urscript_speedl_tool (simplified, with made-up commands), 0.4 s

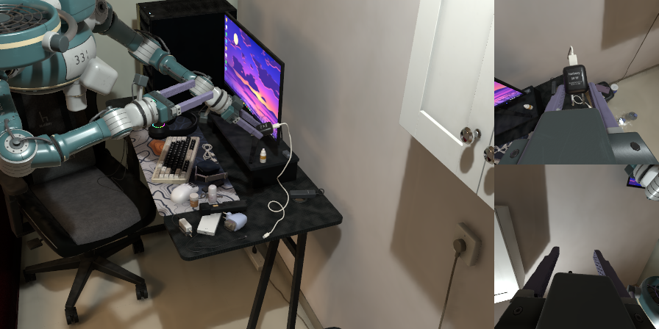R -97 700 1422, 77 -7 64, -64 -3 77, 62. L 59 989 1743, 74 66 13, 7 12 -99, 41. Camera 2156, 1 54 84, 100 -3 0

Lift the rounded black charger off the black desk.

right: speedl(in_tool([-0.004, 0.002, -0.002, -0.02, -0.02, 1.95]), a=5)
right: rq_move(57)
left: speedl(in_tool([0.078, 0.016, -0.068, -0.16, 0.47, 0.44]), a=5)
left: rq_move(155)
